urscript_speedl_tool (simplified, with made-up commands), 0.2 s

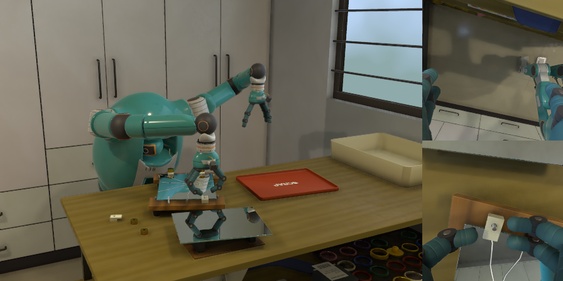R -17 562 1446, 0 100 -1, -93 -1 -36, 31, tips 0 -25 129, 12 24 131, -12 23 130. L 210 469 2117, 0 100 1, -79 0 -61, 126, tips 0 75 145, 12 -74 147, -12 -74 147. Base. Camera 640, 0 26 97, 100 0 0

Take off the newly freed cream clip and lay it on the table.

right: speedl(in_tool([-0.004, 0.002, 0.070, 0.00, 0.00, -0.03]), a=5)
right: rq_move(191)
right: set_thumb([0.000, 0.000, 0.000])
right: set_index([0.000, 0.000, 0.000])
right: set_middle([0.000, 0.000, 0.000])
left: speedl(in_tool([0.000, 0.000, 0.000, 0.00, 0.00, 0.00]), a=5)
left: rq_move(0)
left: set_thumb([0.000, 0.000, 0.000])
left: set_index([0.000, 0.000, 0.000])
left: set_middle([0.000, 0.000, 0.000])
set_base([0.000, 0.000, 0.00])
